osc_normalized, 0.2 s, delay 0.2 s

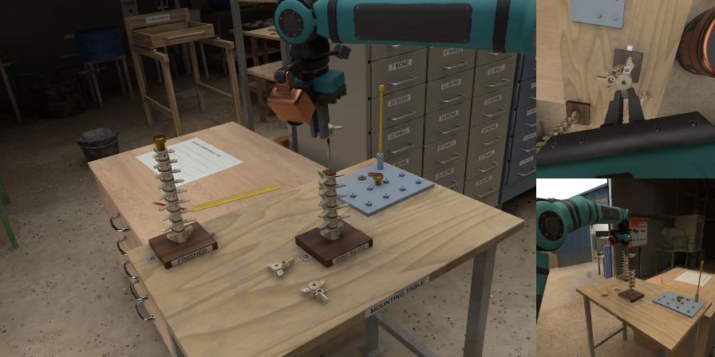R 843 42 286, 1 -13 -99, -100 -5 0, 10. Camera 338 740 605, 62 -66 -43, -76 -65 -10

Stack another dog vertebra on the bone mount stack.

[0.001, 0.005, -0.028, 0.000, 0.000, 0.000, 1.00]
